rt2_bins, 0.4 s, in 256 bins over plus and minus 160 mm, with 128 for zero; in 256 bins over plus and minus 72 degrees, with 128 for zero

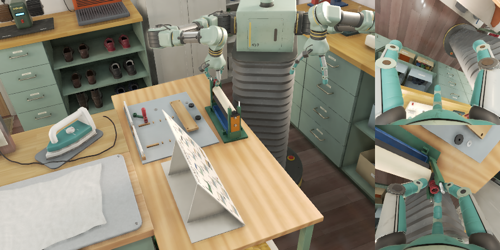R 326 -211 1060, -18 -9 -98, -87 -45 21, 22, tips 0 -32 147, 9 6 147, -12 8 146. L 400 211 1154, 0 0 -100, 0 -100 0, 142, tips 0 82 147, 71 -41 147, -71 -41 147. Base. Camera 1751 65 1875, -77 -23 -59, -23 97 -9

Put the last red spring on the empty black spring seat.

0 131 122 158 128 128 128 216 128 128 128 129 128 128 128 128 128 128 128 128 128 128 128 0 128 128 128 128 128 128 128 128 128 128 128 128
